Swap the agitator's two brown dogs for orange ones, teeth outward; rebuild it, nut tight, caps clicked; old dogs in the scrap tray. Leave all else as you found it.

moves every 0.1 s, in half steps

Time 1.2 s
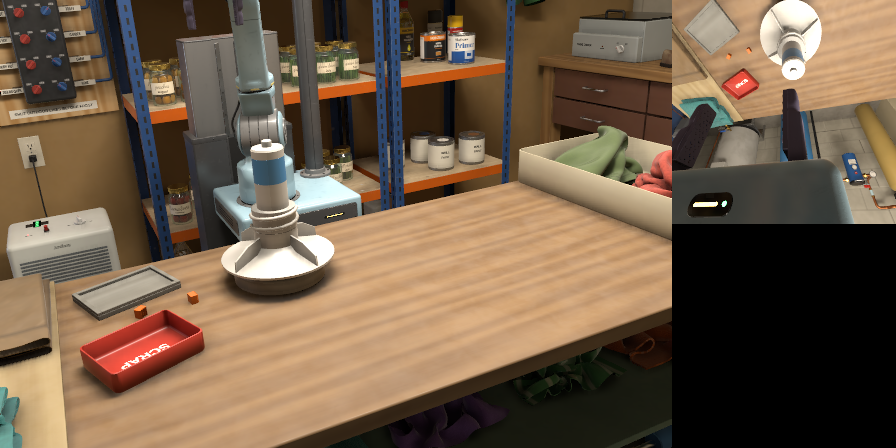C521 R457520541500600500591500541072e450493619

hold
B500496500
B500487500
B500475500
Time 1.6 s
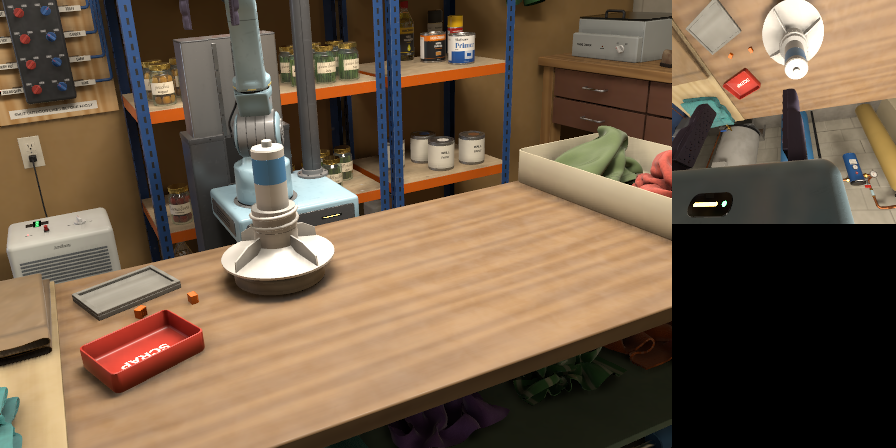C521 R454520539499600500591500541072e448493618

B500462500
B500452501
B500445501
B500440500
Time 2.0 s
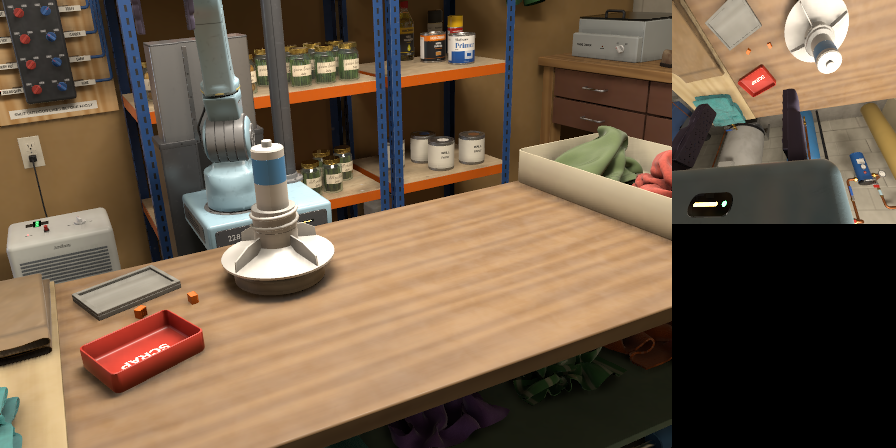C521 R435520531499600500591500541072e431493610

B500439500
B499441501
B499445501
B500451500
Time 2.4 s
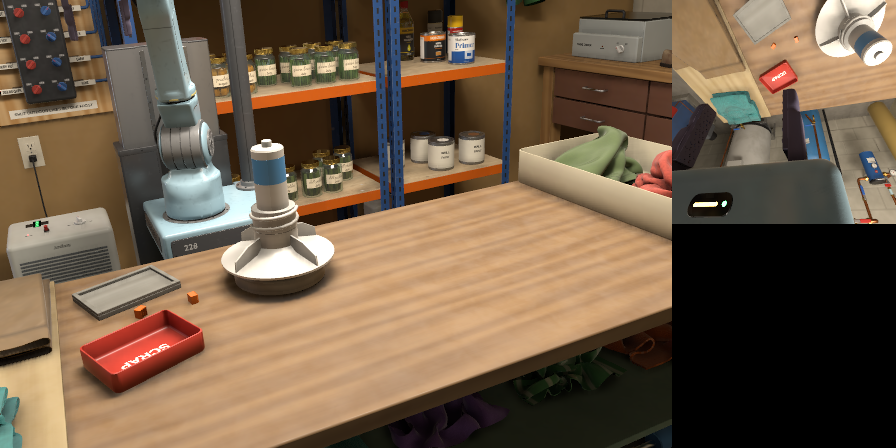C521 R411520520500600500591500541072e407493599

B500460500
B500472500
B500485500
hold
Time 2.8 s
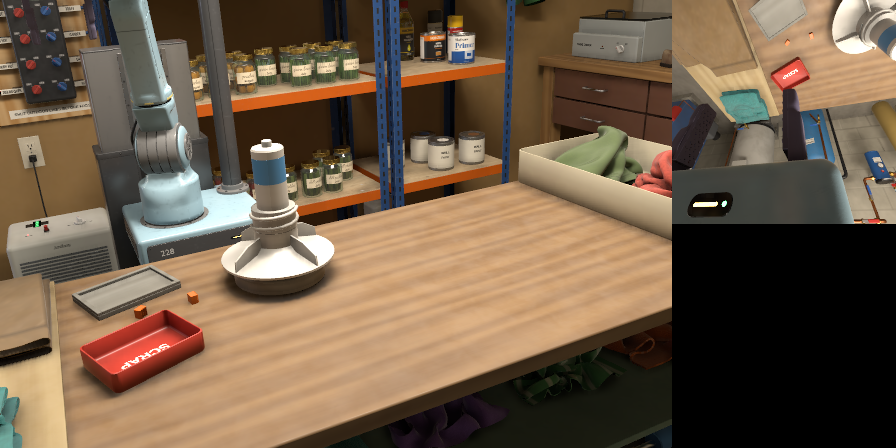C521 R401520515500600501591500541072e394493594

hold
hold
hold
hold
hold
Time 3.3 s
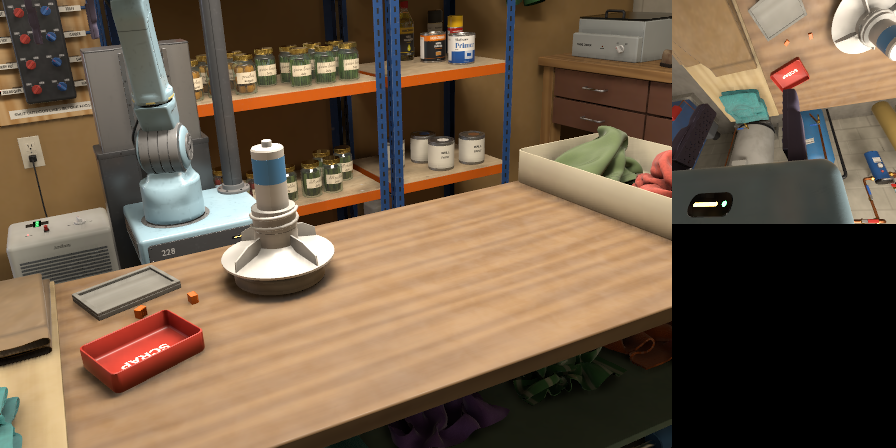C521 R402520516500600500591500541072e395493594

R516504502
R534510503
R563524505
R588538507
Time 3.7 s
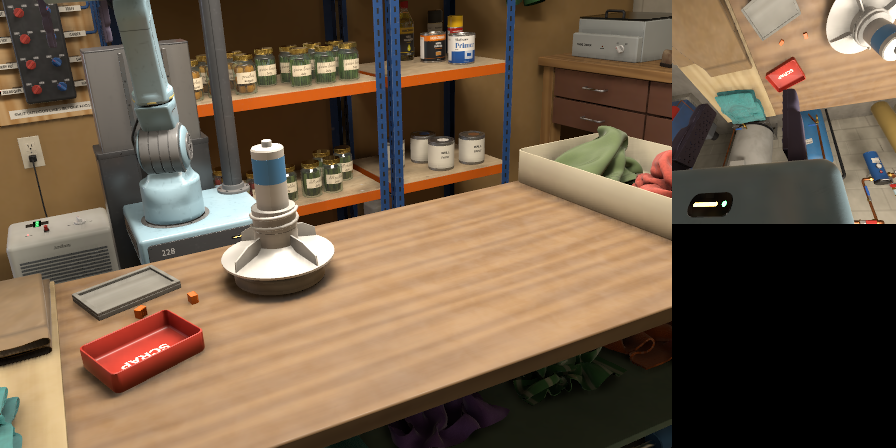C521 R409523516500600500591500541072e396493594

R609550509
R611556508
R615562509
R613562509
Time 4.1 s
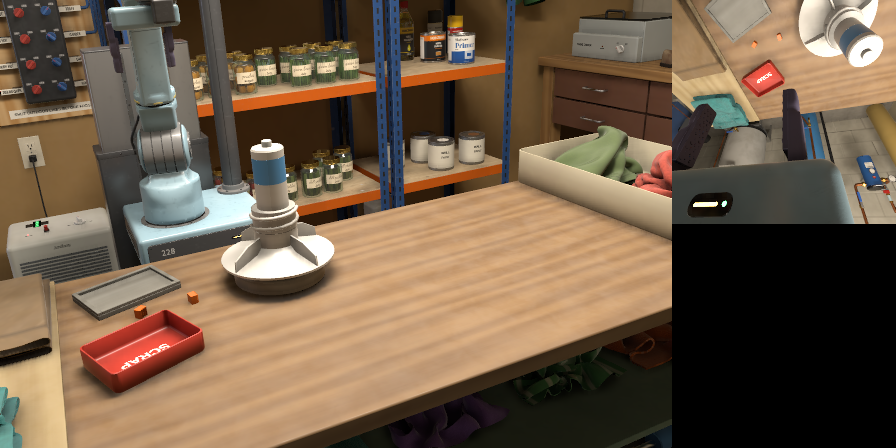C521 R434535518499600500591501542072e402494593

R615564509499500498500
R613566509
R613568509
R606568508
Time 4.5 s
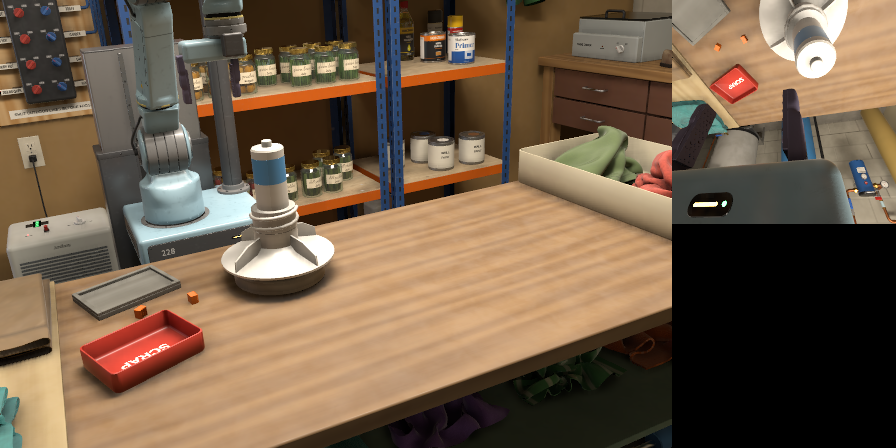C521 R459550521500600500591500542072e410497587

R592568506
R575566507
R541552504
R515538500
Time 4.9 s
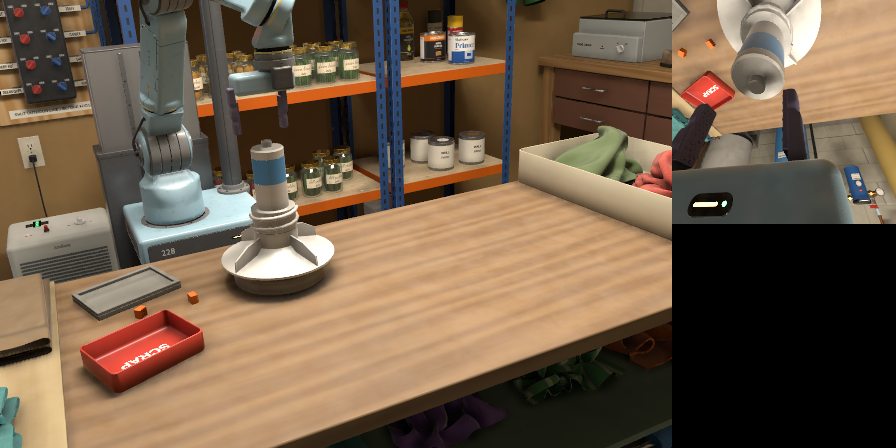C521 R475564522500600500591500542072e418501581

R502518499
hold
hold
hold
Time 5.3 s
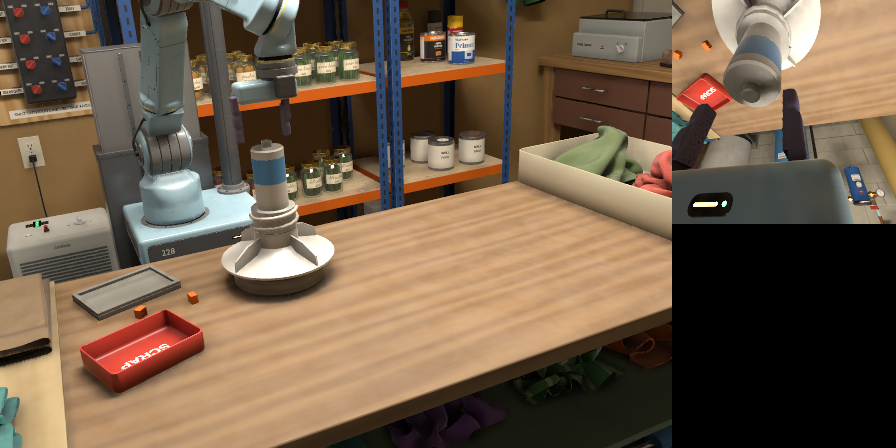C521 R476566522500600500591500542072e419502580

R501514502
R502530504
R502546504
R501556502
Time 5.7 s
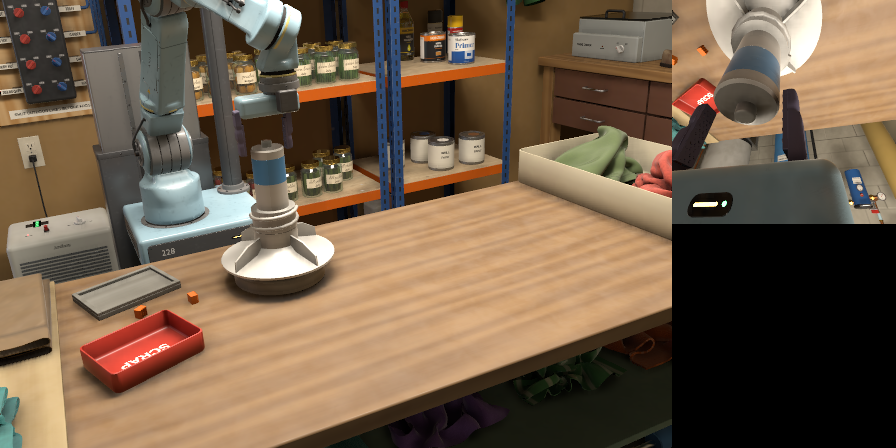C521 R476574523500600500591500542072e419502580

R497552499
R495542498
R494524496
R494514496
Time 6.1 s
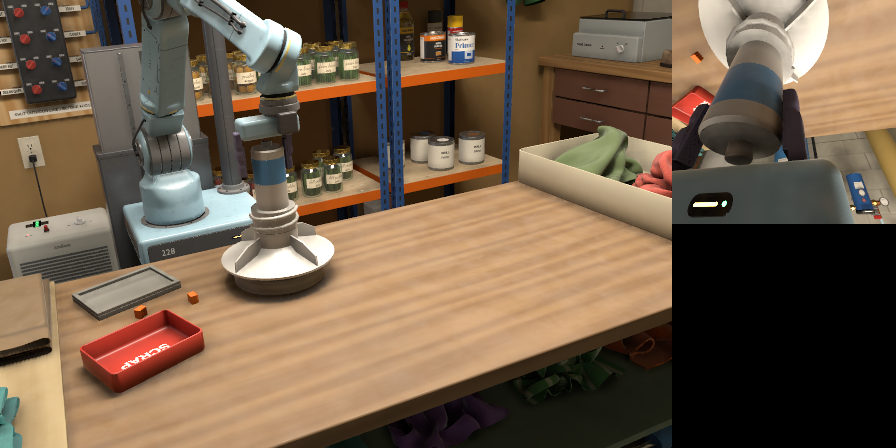C521 R475582522500600500591500542072e420503578

R495506498
hold
hold
R497502499500500500474
hold
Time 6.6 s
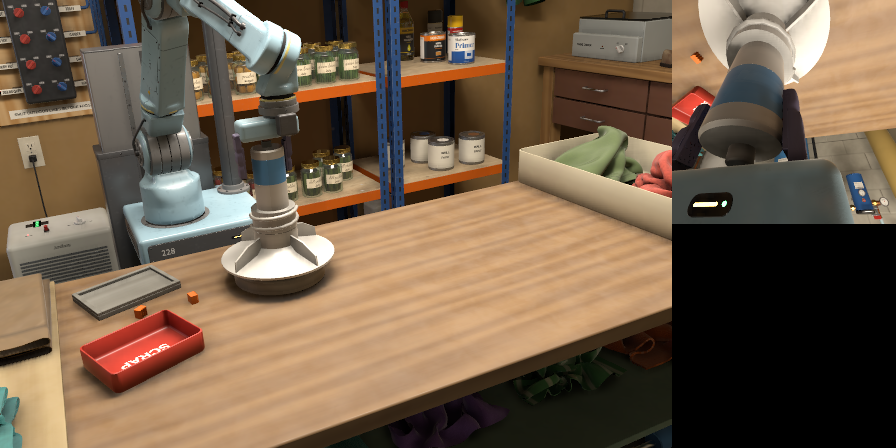C521 R475582522500600500591500542070e420503577

hold
R497500499
hold
hold
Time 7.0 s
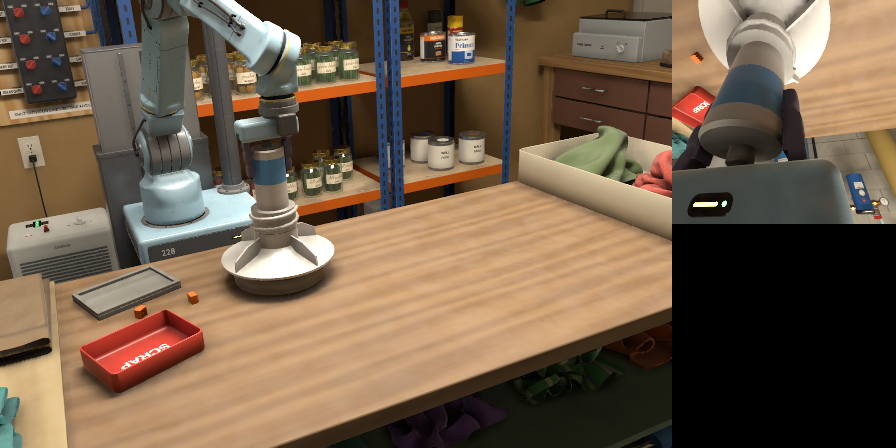C521 R475582522500600500591500542057e420503577

hold
R497496499
R497494499
R497490499
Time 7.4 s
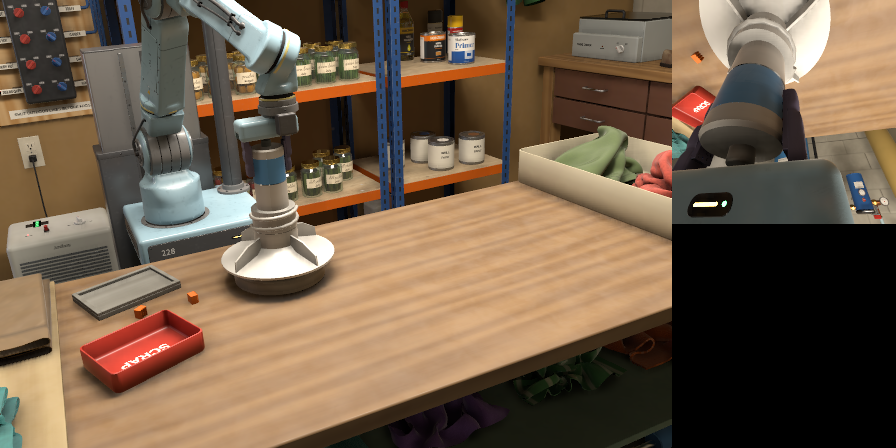C521 R475581522500600500591500542057e420503578

R499492498
R500488500
R501490502
R501494502
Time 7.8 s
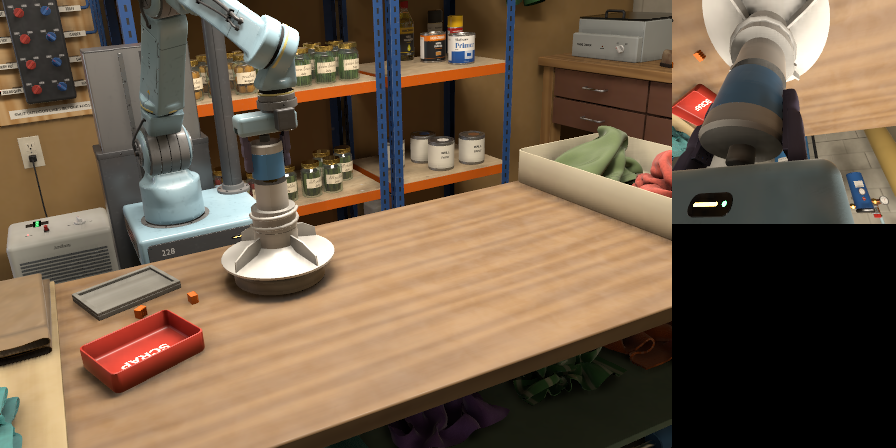C521 R474580522500600500591500542057e419503578

hold
R500498500
hold
R500496500
R500484500
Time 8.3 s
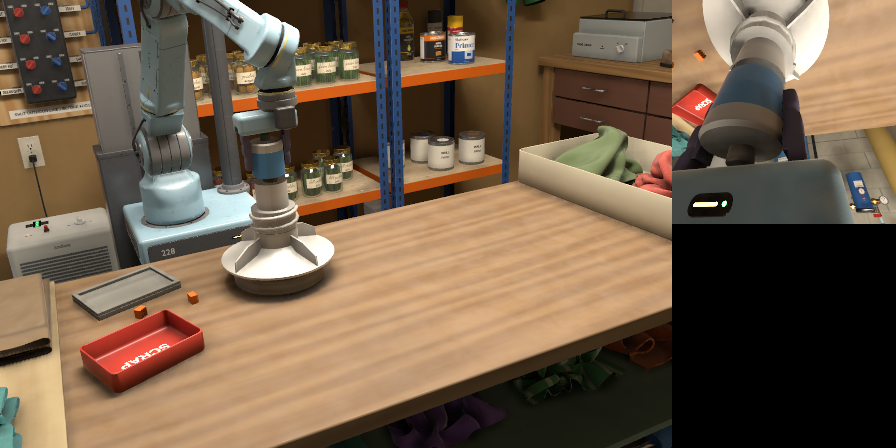C521 R474579522500600500591500542057e419503578

R503472501
R513466510
R529470522
R555492546
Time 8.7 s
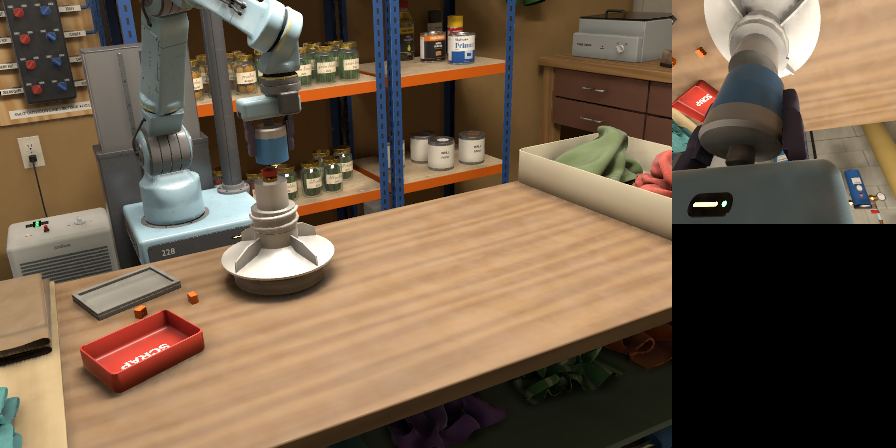C521 R477573524500600500591500542057e420502580

R578514564
R591532574
R591544574
R593552573
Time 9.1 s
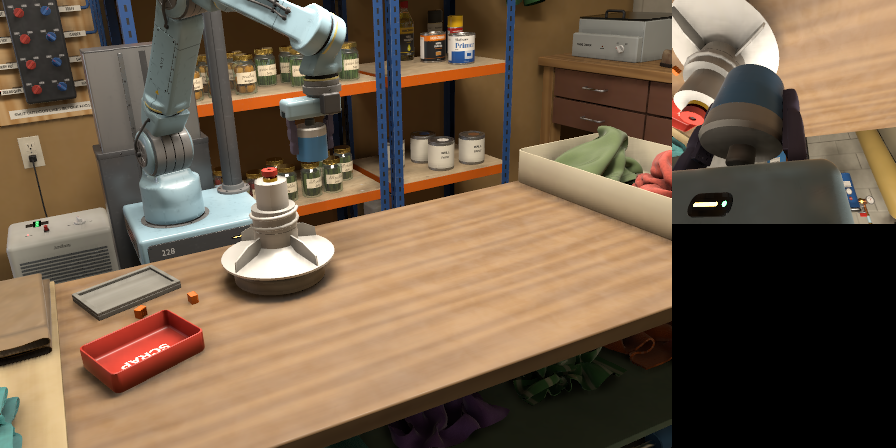C521 R496579539500600500591500542057e429504582

R593554573
R591558574
R589560573
R587562569e569544503
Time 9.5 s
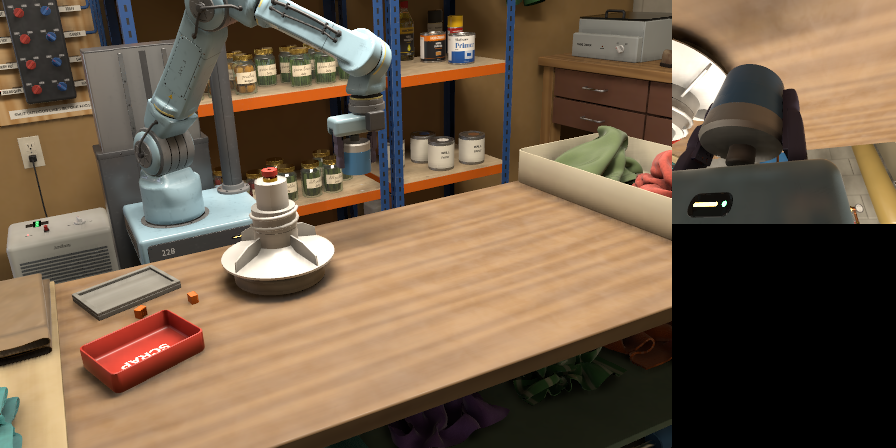C521 R516592556500600500591500542057e444511583

R587564569e571548504
R587568569
R584566568
R581570565
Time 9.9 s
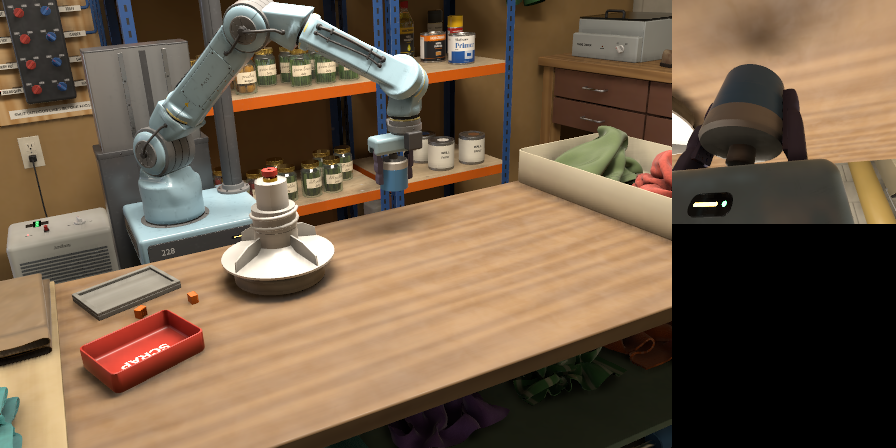C521 R535607571500600500591500542057e461523586

R577574560
R564576551
R546570535
R525554517
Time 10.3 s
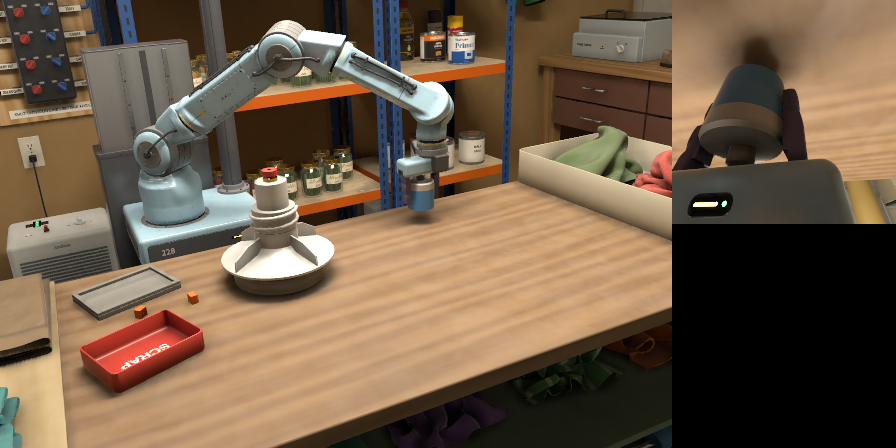C521 R549623583500600500591500542057e475538591

R507538506
R499524498
R499514498
R499506498
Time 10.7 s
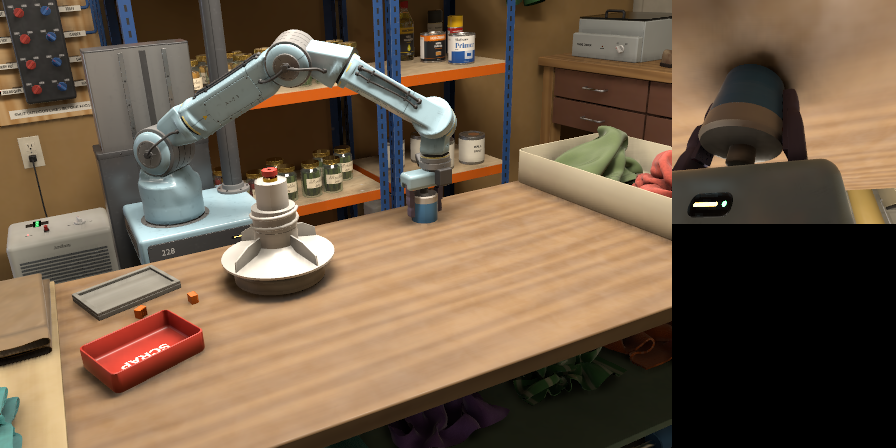C521 R550629583500600500591500542057e477541591

hold
hold
hold
R500502500
R500506500
R500500500
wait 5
R500500500500500500515
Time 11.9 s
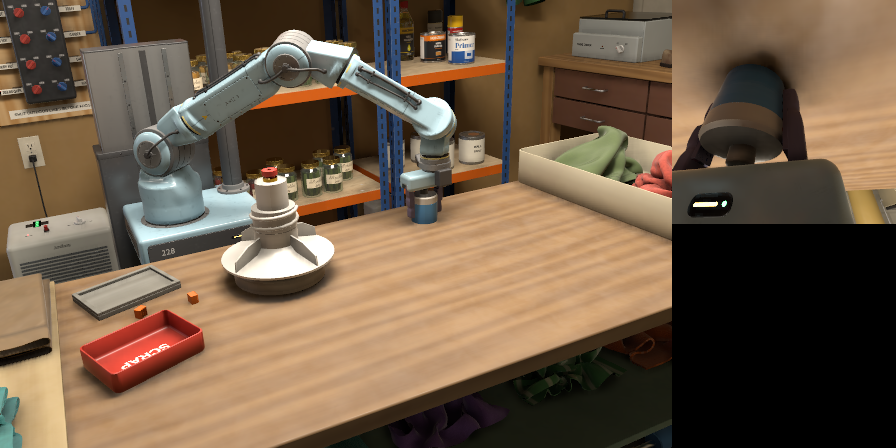C521 R550629583500600500591500542057e477541591

hold
hold
hold
hold
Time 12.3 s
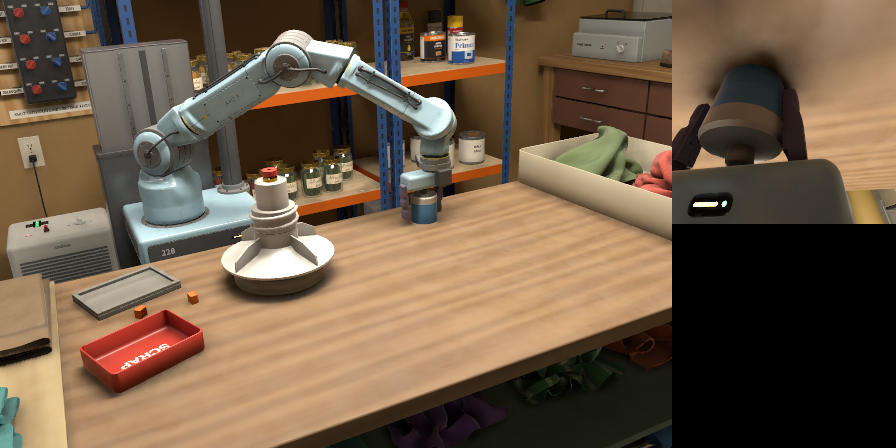C521 R550630583500600500591500542072e477541591

R505494502
R509486505
R509466505
R503438503
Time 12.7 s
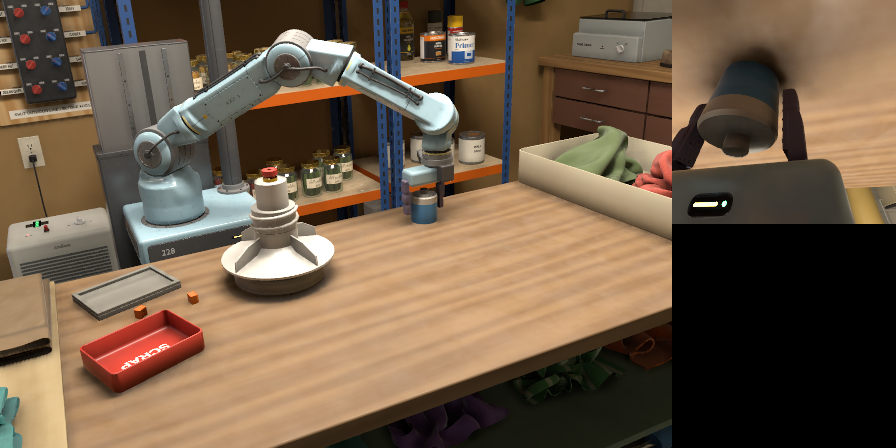C521 R552626584500600500591500542072e477540592

R497420499500502500500
R494410496500504500500
R477412482500518500500
R451414463500540500500
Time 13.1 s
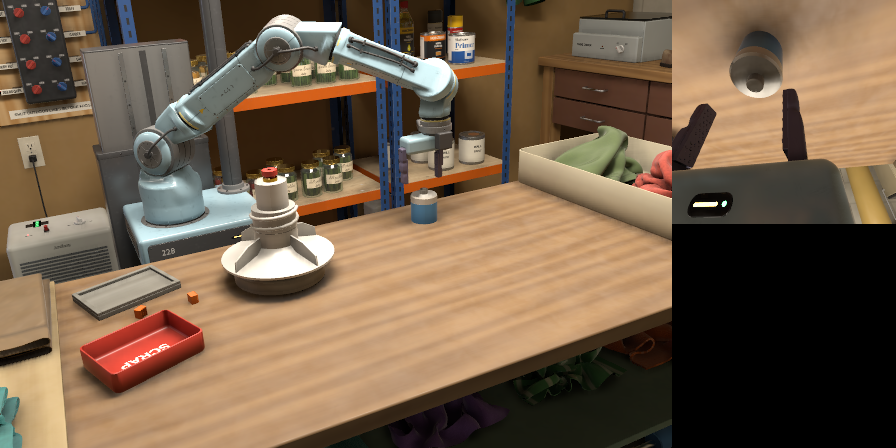C521 R550607582500600499593500536072e471532593

R428424446502564499500
R420434437502582499500
R412442429501592502500
R407448427501596502500
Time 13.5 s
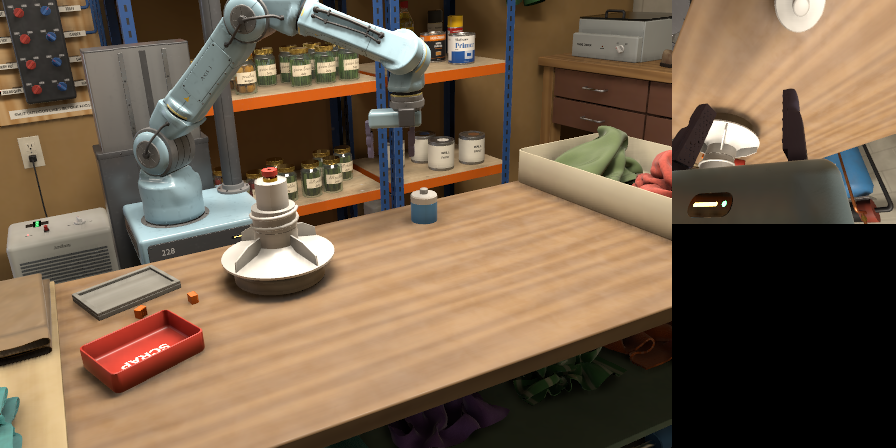C521 R532591568500600500597500477072e457517593

R407454427500594500500
R404454424500596500500
R404460426503594501500
R404464424503596501500
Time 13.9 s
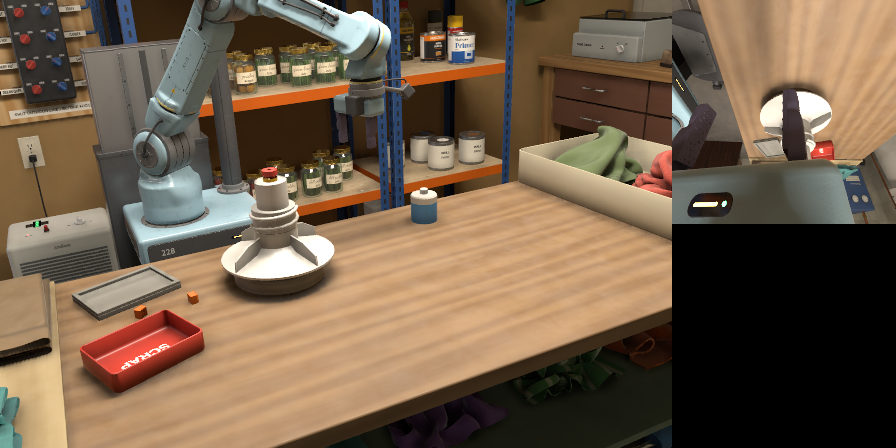C521 R512582552500600500558500419072e444507593

R401464423500598500500
R401466423500596500500
R403470423500594500500
R403476422501594502500
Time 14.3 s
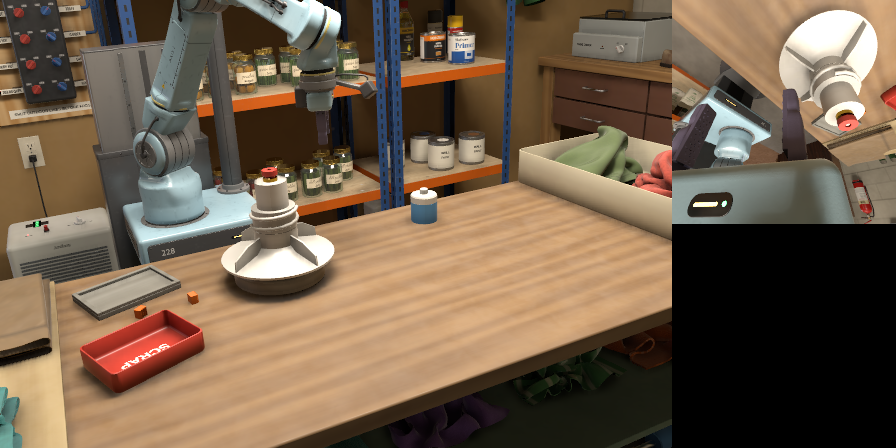C521 R490574535500600500488500401072e434502593

R404480426501586502500
R410484428500574500500e473496479
R423492440500552500500
R439502450500528500500
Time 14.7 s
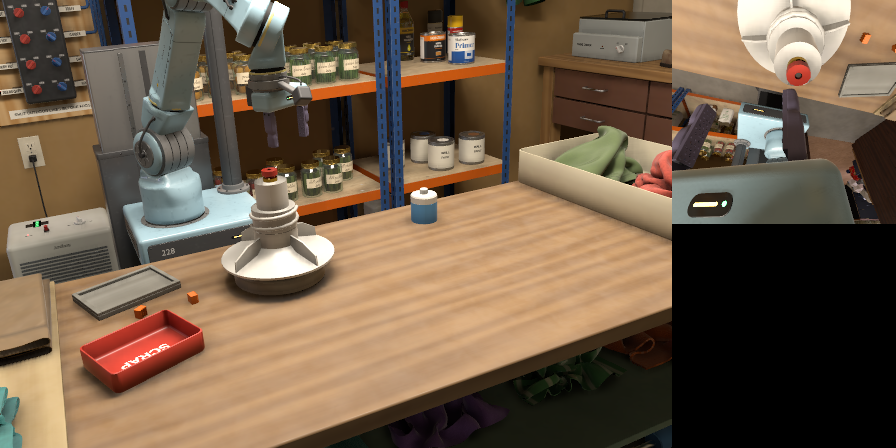C521 R470571520500600500437500422072e429502589

R462514469500510500500
R484524488
R497520499498500501500
hold
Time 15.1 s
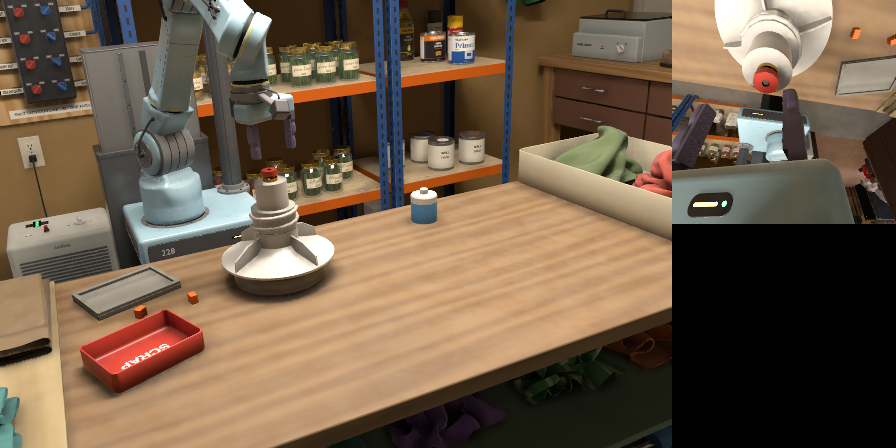C521 R465575516500600500433500426072e429502586

hold
R500502500500500500467
R500514500
R501526502
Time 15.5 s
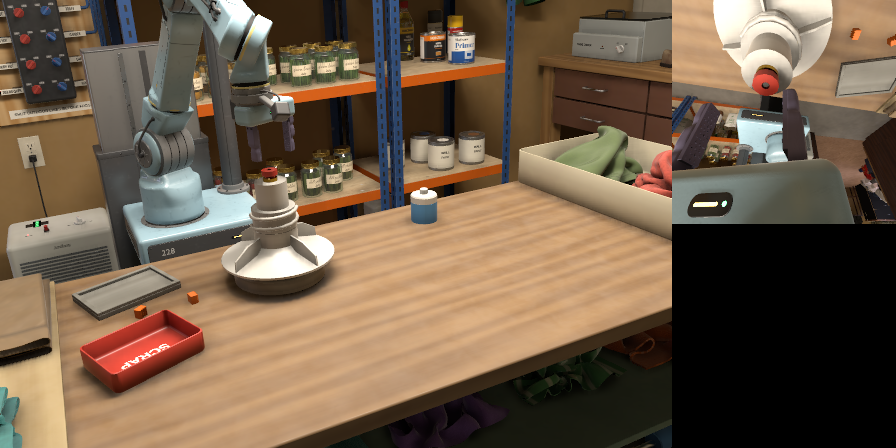C521 R465576516500600500433500426062e429502586

R502534504
R502536505
R504528505
R504514505
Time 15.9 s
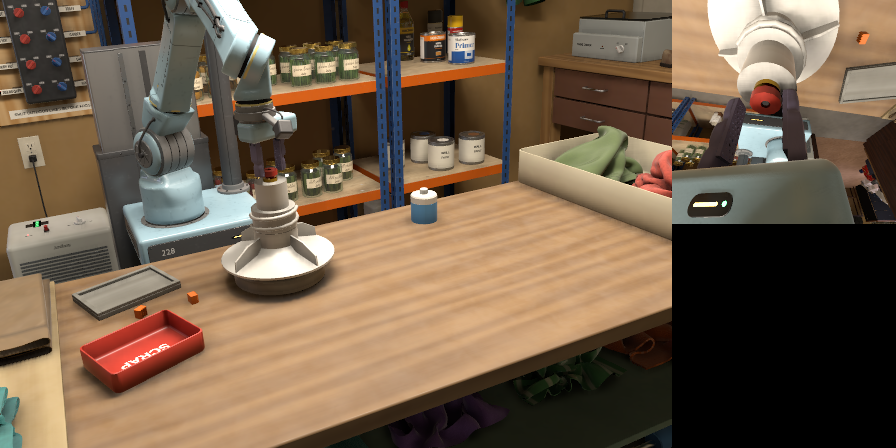C521 R465583517500600500433500426039e430503586

R502506504
hold
hold
hold
R500500500500500500476
